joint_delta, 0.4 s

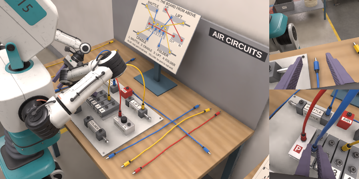R joints 111 -1 -115 122 56 -67 113, 390 79 76, 55 23 -80, 39 -92 0, 14. L joints 92 50 -117 92 122 -106 37, 279 306 47, -78 1 -63, 2 100 -1, 62. Torso joints 384. Base. Camera -70 -924 1000, 45 62 -64, 81 -59 0

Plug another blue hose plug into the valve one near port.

R502501503503504499499515 L499499500499500500499500
